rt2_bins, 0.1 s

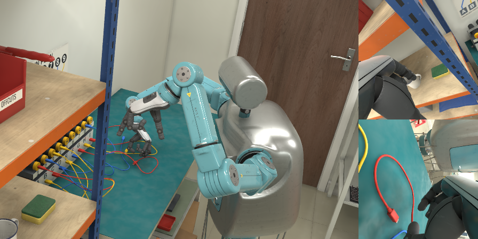R 438 -296 826, 33 46 -83, -81 59 1, 14, tips 18 27 106, 18 67 107, 6 44 74. L 475 300 1273, 0 0 -100, -100 0 0, 72, tips 15 12 123, 16 -105 124, 6 -44 74. Base. Camera 565 1471 1938, -14 -88 -46, -99 9 14

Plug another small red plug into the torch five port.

0 128 129 128 129 128 129 219 128 128 128 128 128 128 128 128 128 128 128 128 128 128 128 64 128 128 128 128 128 128 128 128 128 128 128 128
